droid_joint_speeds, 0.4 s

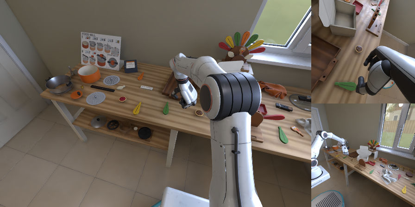R joints -22 36 81 -38 81 107, 677 207 946, 14 37 -92, -14 -91 -39, 30, tips 23 31 156, 23 102 158, 9 62 105, -14 58 93, -30 55 84. Torso joints 532. Base. Camera 19 180 1599, 66 19 -72, 28 -96 0

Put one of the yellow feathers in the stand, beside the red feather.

[-0.53, 0.46, -0.58, -0.59, 0.59, 0.29, 0.78, 0.000, 0.000, 0.000, 0.000, 0.000, 0.000, 0.000, 0.000, 0.000, 0.000, 0.000, 0.000, 0.000, 0.000, 0.000, 0.000, 0.000, 0.000, 0.000]
